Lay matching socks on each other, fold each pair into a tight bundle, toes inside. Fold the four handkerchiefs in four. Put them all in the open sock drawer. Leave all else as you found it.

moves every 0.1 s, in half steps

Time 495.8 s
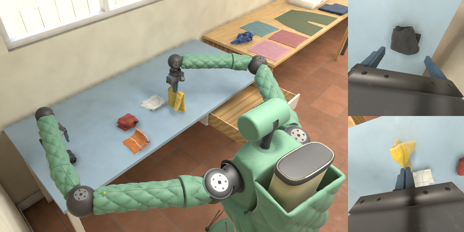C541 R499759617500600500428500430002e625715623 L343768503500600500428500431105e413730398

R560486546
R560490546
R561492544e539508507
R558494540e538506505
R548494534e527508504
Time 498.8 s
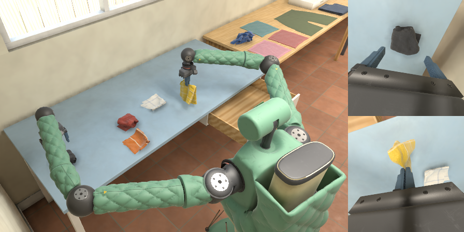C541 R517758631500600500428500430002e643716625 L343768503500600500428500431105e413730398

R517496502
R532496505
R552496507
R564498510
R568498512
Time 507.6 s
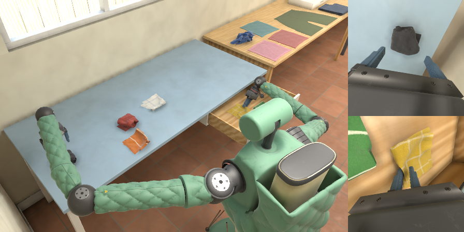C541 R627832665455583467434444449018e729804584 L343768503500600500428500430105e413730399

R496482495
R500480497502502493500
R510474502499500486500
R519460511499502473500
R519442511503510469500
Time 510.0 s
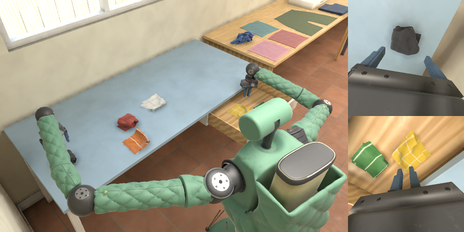C541 R624800657496600496402495478018e730777595 L343768503500600500428500431105e413730398

R502498499e498482507
Re501472507
Re502468506
Re498474507
Re498474507
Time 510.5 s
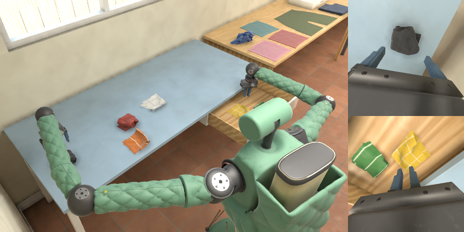C541 R624800657496600496402495478018e733770595 L343768503500600500428500431105e413730398

Re498474507
Re499474506
Re498474507
Re495478507
Re495480507
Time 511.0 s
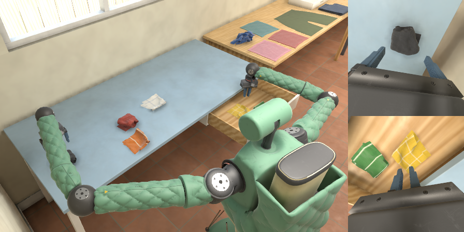C541 R624800657496600496402495478018e734762595 L343767503500600500428500430105e413730398

Re493478508
Re493480508
Re495478507
Re495480507
Re495480507
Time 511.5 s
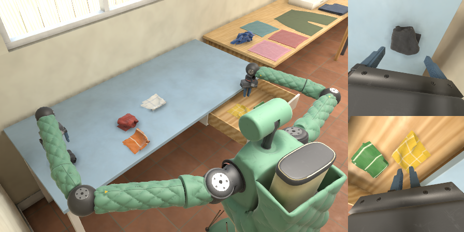C541 R624800657496600496402495478018e735755595 L343768503500600500428500431105e413730398

Le499492511
Re491484508
Re491480508 Le497494513
Re493478508
hold
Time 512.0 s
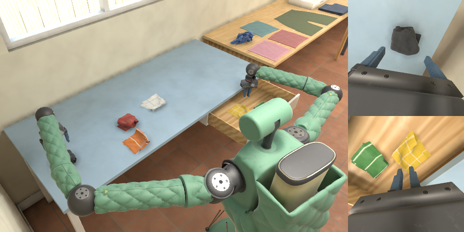C541 R624800657496600496402495479018e736750595 L343768503500600500428500430105e413730398

Re490484510
Re491478508 Le497498513
Re490474510
Re491480508 Le497502513
Re489478509 Le499500511
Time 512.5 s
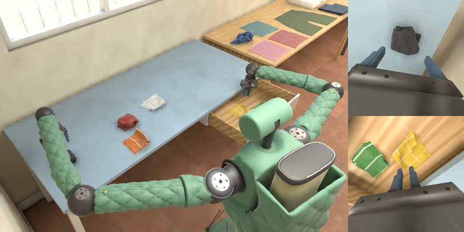C541 R624800657496600496402495478018e736745595 L343768503500600500428500431105e413730398

Re491480508
Re489478509 Le498492514
Re488474507
hold
Re491480508
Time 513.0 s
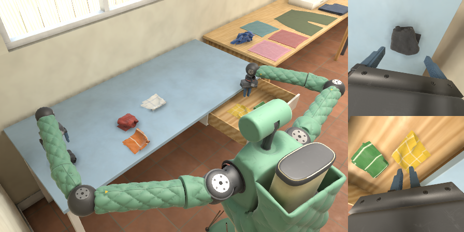C541 R624800657496600496402495478018e736740595 L343768503500600500428500430105e413730398

Re489472509 Le497494513
Re488468507
Re489478506
Re488474507
Re488474507
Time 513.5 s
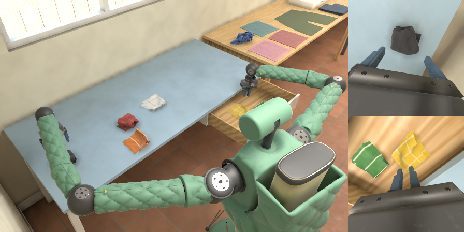C541 R624800657496600496402495479018e735733595 L343768503500600500428500431105e413729398

hold
hold
hold
R500486497502506499503
R498470494500516497506
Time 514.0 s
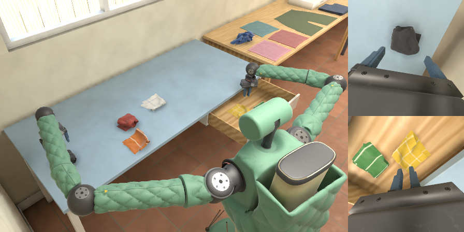C541 R624798657497600497402496481022e735731595 L343768503500600500428500431105e413729398

R486452483500528497500
R476442470502534496503e480470511
R465438456505538496500
R457440447503538497503
R451446442502540499500
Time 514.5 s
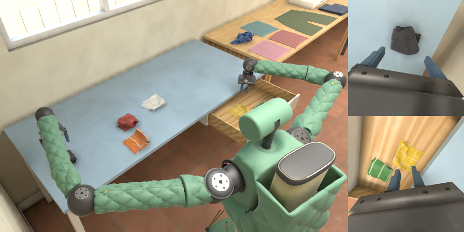C541 R616784648499600499401499513030e733726596 L343768503500600500428500430105e413730398

R448452442502540499500
R443458448501538502500e459462523
R434464453501538504500e453458525
R423468459502538506500e440456531
R413470459502536506503e432456534
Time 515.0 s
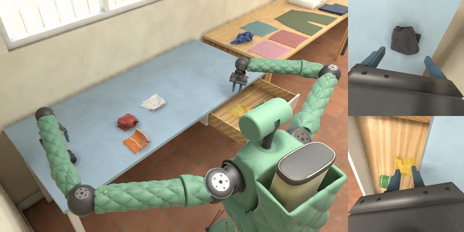C541 R600775637497600502410497543030e724717600 L343768503500600500428500430105e413730398

R408472459501534507500e421454536
R405474458501532507500e415454535
R405474461502530506500e410454534
R405476461501528504500e405454533
R405480461501528504500e403456529
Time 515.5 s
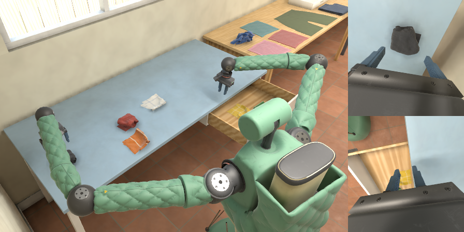C541 R572769626494600504427492568033e704705608 L343768503500600500428500431105e413730398

R405482461502530506500e400458526
R402482461502530506500e398458523
R405484458502530506503e397460519
R404486454502530506500e392462515
R406490453501532507500e394464511
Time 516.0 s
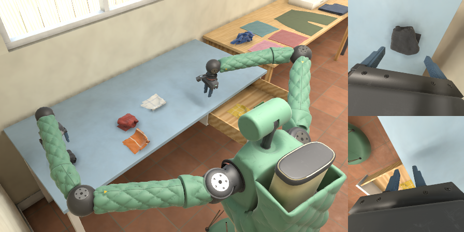C541 R547765615491599509449488585036e680693613 L343768503500600500428500431105e413730398

R406494450500534510500e393468507
R407496449500534510500e396474504
R408498446500534513500e396476502
R406498444500534513500e393478499
R408498443500534513500e393478494
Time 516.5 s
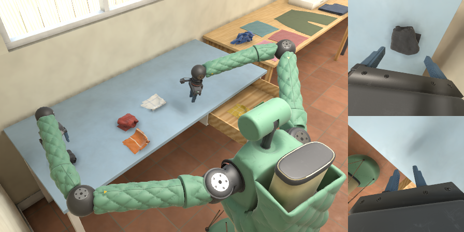C541 R522765602486598512478485596036e655684613 L343768503500600500428500431105e413729398

R409500445500534513500e392482490
R411500443500534513500e392482487
R411500443500534513500e390482481
R411500443500534513500e389482477
R415502443500534513500e389486471
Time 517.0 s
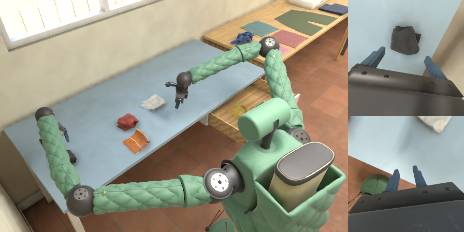C541 R498766588480596518510484598036e630678608 L343768503500600500428500430105e413729398

R415502440498536514500e391486467
R422502445498536514500
R429502447500536513500
R430504446500536513500
R428508440500532513500e401496457
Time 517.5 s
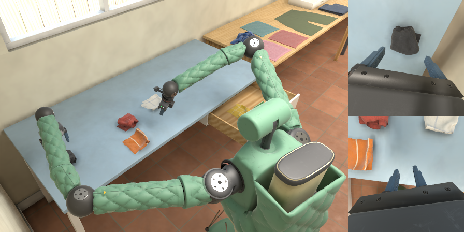C541 R477768573477594524542487590036e606673599 L343768503500600500428500431105e413729398

R426514437497526513500e400504455
R424524431497524513500
R426530434497526513500
R430538436496528514500
R435544439497528515500
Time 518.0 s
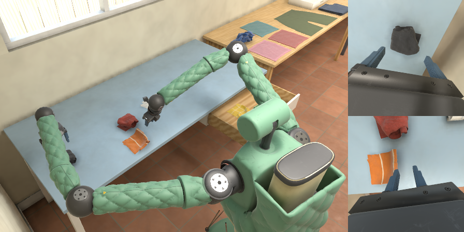C541 R457776557473592528563496577036e583673587 L343768503500600500428500431105e413730398

R453542451497524513500
R469534461498518510500e437522466
R486516483499510506500
hold
hold
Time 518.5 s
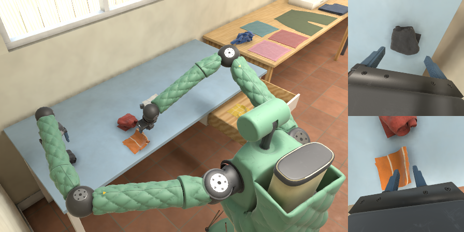C541 R451782550471591530572500570036e572675580 L343768503500600500428500431105e413729398

hold
hold
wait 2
R503494500
hold
hold
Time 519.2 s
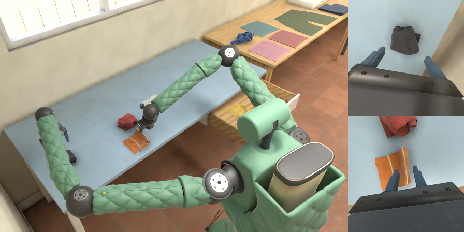C541 R451782551471591530572500570036e572675580 L343768503500600500428500430105e413729398

hold
R502508499498502501500
R500520500
R495532504498504501500
R492540506500504503500
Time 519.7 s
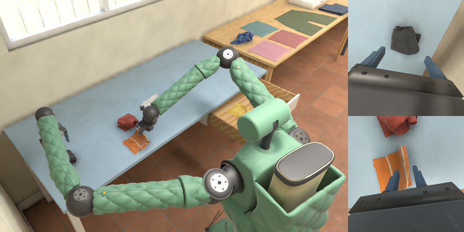C541 R450786551471591530573501569036e570677580 L343768503500600500428500430105e413729398

R492544506
R492544509
R493536511500502500500
R493524508
hold
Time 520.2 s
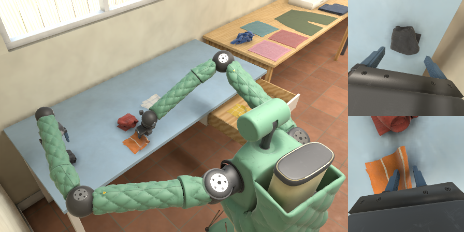C541 R448797553471591530574501567036e566684581 L343768503500600500428500431105e413729398

R503502500
hold
hold
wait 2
R502496499500500500490
hold
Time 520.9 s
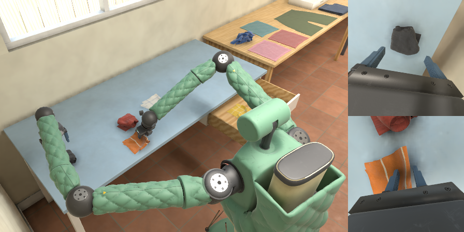C541 R448797553471591530574501567036e565684581 L343768503500600500428500430105e413729398

hold
hold
R503496500500500500490
R502496499500500500490
R500496497498500501495
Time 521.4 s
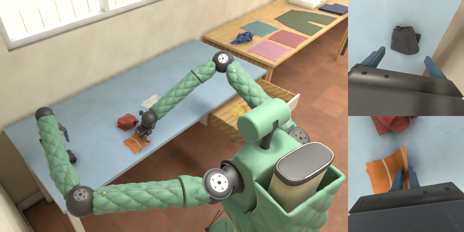C541 R448797553471591530574501567016e565684581 L343768503500600500428500431105e413729398

hold
R500498497500500500494
R500498497500500500494
R500498497
hold
R502498499
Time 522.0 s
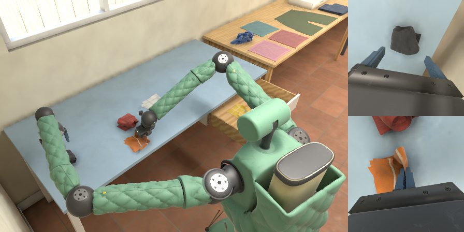C541 R447797553471591530574502567003e565685581 L343768503500600500428500431105e413729398

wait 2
R500482497
R498464494e492494491
R494440492501498502500
R490426488503498500500
R486418486502496499500
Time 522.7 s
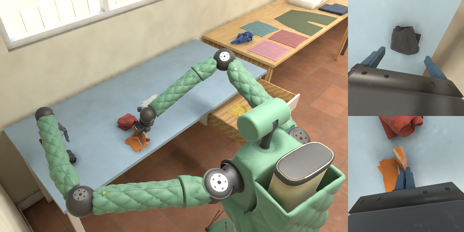C541 R446789552470591530573502568003e567679579 L343768503500600500428500431105e413729398

R485418484
R492420491502498499500
R500418497502498499500
R512418508
R523424520e526482507
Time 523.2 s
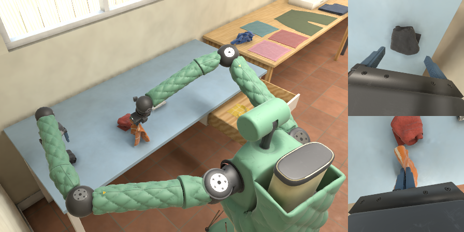C541 R444767550471591530572500570003e571672577 L343768503500600500428500431105e413729398

R538444534e537486517
R549464545e543494527
R557482554e546502538
R558488556e546504538
R562492558e549506538
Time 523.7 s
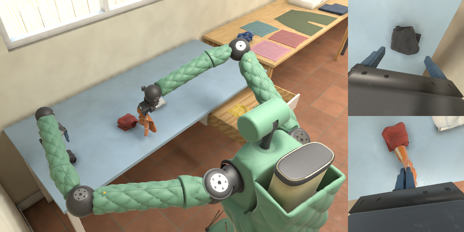C541 R455758561471591530572500570003e586667584 L343768503500600500428500430105e413729398

R560496555e547508536
R561494556e550508537
R561494556e550510537
R562496555e550512534
R561496556e549512532
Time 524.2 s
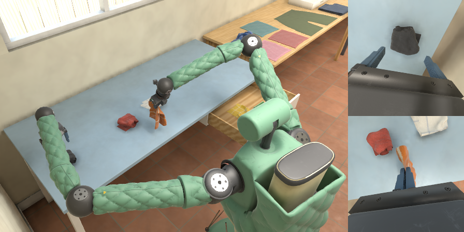C541 R471758576471591530572500570003e603667593 L343768503500600500428500431105e413729398

R562496558e552514533
R561496556e552514530
R561496556e551516528
R560496555e553516527
R561496556e553518527
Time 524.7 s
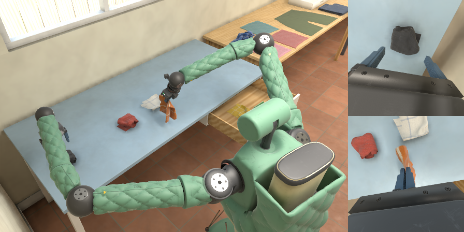C541 R486758591471591530572500570003e621668600 L343768503500600500428500431105e413729398

R561496554e553518524
R562496555e554518523
R561496556e554520523
R562496558e553522521
R560496555e552522520
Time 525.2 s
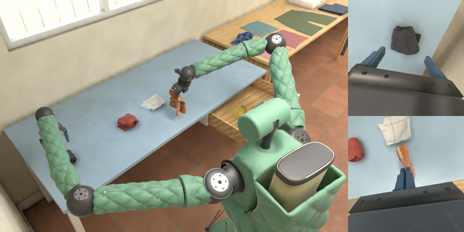C541 R499757603471591530572500570003e638671605 L343768503500600500428500431105e413729398

R549498545e538520515
R536498532e523516512
R518498516e503512507
Re494508505
hold
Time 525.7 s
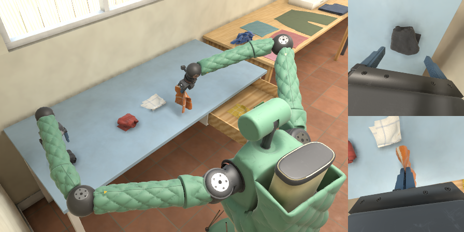C541 R508757612471591530572500570003e647674607 L343768503500600500428500430105e413730398

hold
hold
hold
hold
hold
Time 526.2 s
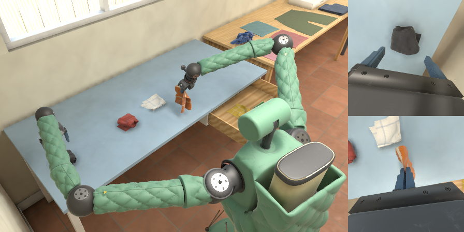C541 R508757612471591530572500570003e647673607 L343768503500600500428500431105e413730398

hold
hold
hold
hold
hold
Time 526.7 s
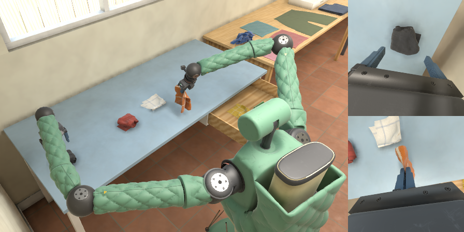C541 R508757612471591530572500570003e647673607 L343768503500600500428500431105e413730398

hold
hold
hold
hold
R518496503
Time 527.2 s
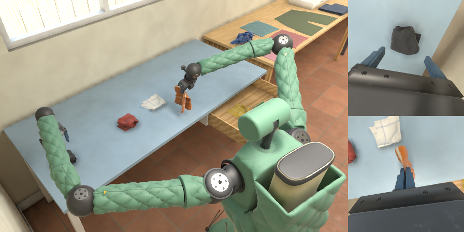C541 R508757612471591530572500570003e647673607 L343768503500600500428500431105e413730398

R536496507
R557498513
R571498515e555514507
R576498518e562514504
R578498517e564516503
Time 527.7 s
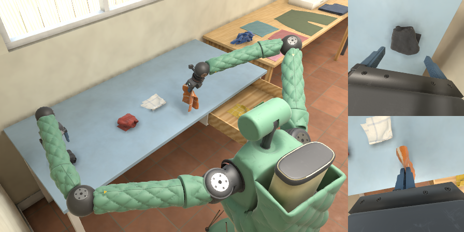C541 R522757615471591530572500570003e662675607 L343767503500600500428500431105e413729398

R576500518e564520503
R576500518e565522501
R578500517e564524500
R578502517e568526499
R578502514e566526496
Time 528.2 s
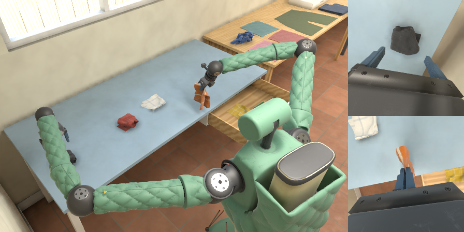C541 R541758620471591530572500570003e682681606 L343768503500600500428500431105e413729398

R578502514e566528493
R578502511e568530492
R577506507e568550499
R575510501e571568505
R577516497e568566499
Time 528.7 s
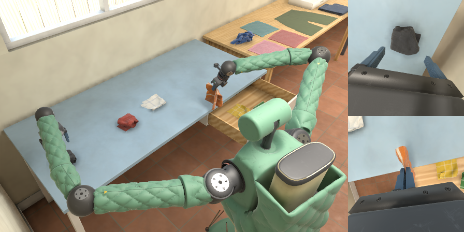C541 R561760622471591530572500570003e703692603 L343768503500600500428500430105e413730398

R572524491e558548492
R567534487e555542489
R561544487e549552494
R554554490e540570501
R538564493
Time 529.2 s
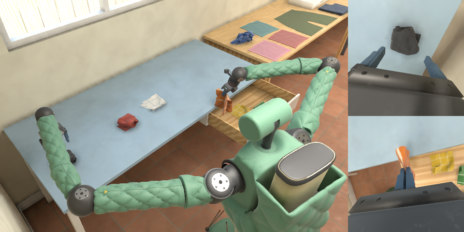C541 R577770619471591530572500570003e719707600 L343768503500600500428500430105e413730398

R522572495
R507572497
R503574495
R501574494e486536521
R501574494e485544523
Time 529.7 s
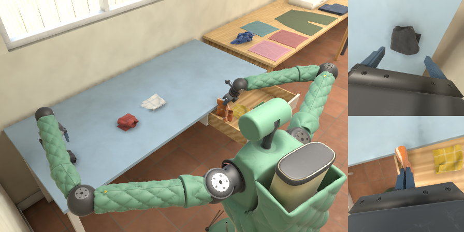C541 R579789618471591530572500570003e720717603 L343768503500600500428500431105e413730398

R498576494e480536523
R497572493e472526523
R494558492e471516521
R494540492e475508517
R498520494
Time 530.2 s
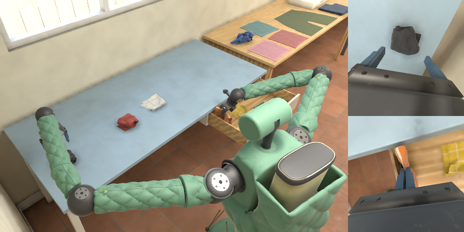C541 R578806617471591530572500570003e716724607 L343768503500600500428500431105e413730398

hold
hold
hold
hold
hold
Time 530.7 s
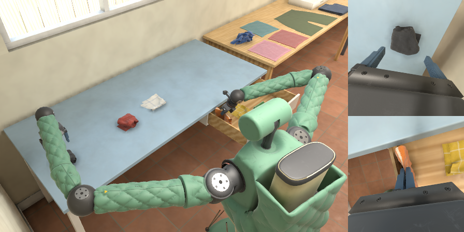C541 R578807616471591530572500570003e715724607 L343768503500600500428500431105e413730398

hold
hold
R508502507498500501500
R517506515
R526514523498500504500e525530490
R531520529498500504500e536544487
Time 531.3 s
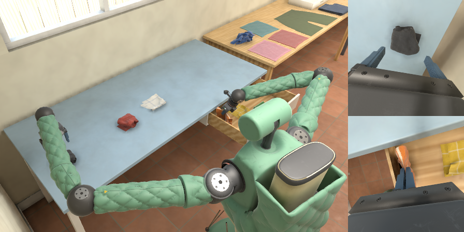C541 R579808618470591529572501570003e719727606 L343768503500600500428500431105e413730398

R534524532495500507500
R531526529490500510500
R531526529489500512500
R529528526487500513500
R527528527486500514500
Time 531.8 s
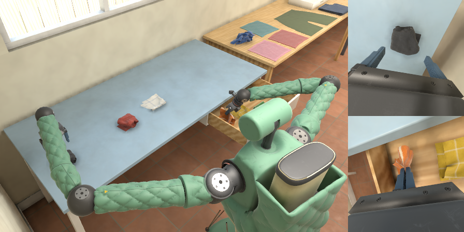C541 R587815626464590523571511569003e730736599 L343768503500600500428500430105e413730398

R529530526485500517500
R529530526485500517500
R527530524485500517500
R526532526484500515500
R526530526486500514500
